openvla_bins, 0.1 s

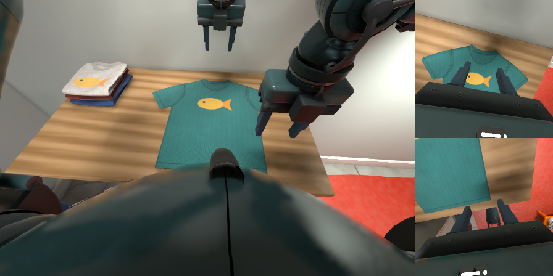R 142 -16 315, 0 56 83, 100 5 -4, 59. L 34 -283 469, 1 33 95, 100 7 -4, 58. Base. Head 5 56. Camera 1172, 0 -56 -83

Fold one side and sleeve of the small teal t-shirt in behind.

123 137 135 128 128 128 129 139 134 139 131 128 128 128 128 128 128 128 128
